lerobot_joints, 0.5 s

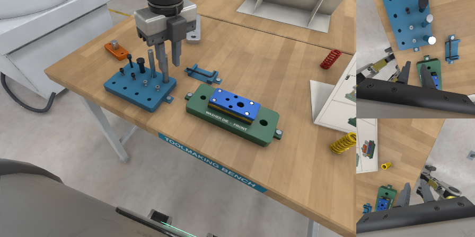R joints 139 80 -110 132 -65 105 119, 280 -301 217, 1 0 -100, -91 -42 0, 27. L joints 115 41 -111 105 107 -81 -66, 429 165 144, 0 -1 -100, 81 -58 1, 27. Torso joints 402. Base. Head 20 54. Camera 108 25 405, 55 20 -81, 34 -94 0
{"right_j1.pos": 138.6, "right_j2.pos": 80.2, "right_j3.pos": -110.3, "right_j4.pos": 132.2, "right_j5.pos": -65.5, "right_j6.pos": 104.9, "right_j7.pos": 118.8, "right_grip.pos": 25, "left_j1.pos": 115.0, "left_j2.pos": 41.0, "left_j3.pos": -110.8, "left_j4.pos": 105.3, "left_j5.pos": 107.1, "left_j6.pos": -81.3, "left_j7.pos": -65.9, "left_grip.pos": 24, "t1.pos": 401.6, "forward.pos": 0.0, "left.pos": 0.0, "turn_left.pos": 0.0, "pan.pos": 20.1, "tilt.pos": 54.4}

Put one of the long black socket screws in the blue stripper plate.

{"right_j1.pos": 138.6, "right_j2.pos": 80.2, "right_j3.pos": -110.3, "right_j4.pos": 132.2, "right_j5.pos": -65.5, "right_j6.pos": 104.9, "right_j7.pos": 118.8, "right_grip.pos": 25, "left_j1.pos": 117.6, "left_j2.pos": 47.3, "left_j3.pos": -115.5, "left_j4.pos": 103.3, "left_j5.pos": 106.9, "left_j6.pos": -81.5, "left_j7.pos": -36.4, "left_grip.pos": 24, "t1.pos": 402.0, "forward.pos": 0.0, "left.pos": 0.0, "turn_left.pos": 0.0, "pan.pos": 20.1, "tilt.pos": 54.4}
